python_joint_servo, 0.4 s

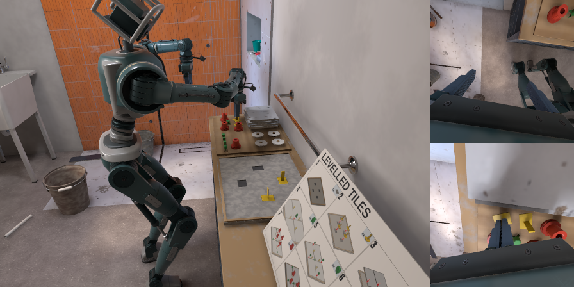R joints 74 -6 -79 56 72 -91 54, 508 78 42, -2 2 -100, 11 -99 -2, 1. L joints 94 78 -83 134 98 -96 36, 318 289 167, 1 -1 -100, -35 -94 1, 110. Torso joints 371. Base. Camera -8 -1280 635, 25 85 -46, 95 -30 -5
right.servo_j([1.300, -0.104, -1.378, 0.978, 1.248, -1.592, 0.936])
right.gripper.move(0.001)
left.servo_j([1.634, 1.360, -1.445, 2.331, 1.709, -1.680, 0.628])
left.gripper.move(0.110)
torso.move(0.371)
base.move(0.000, 0.000, 0.000)

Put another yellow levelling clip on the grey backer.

right.servo_j([1.320, -0.101, -1.362, 0.993, 1.258, -1.618, 0.944])
right.gripper.move(0.000)
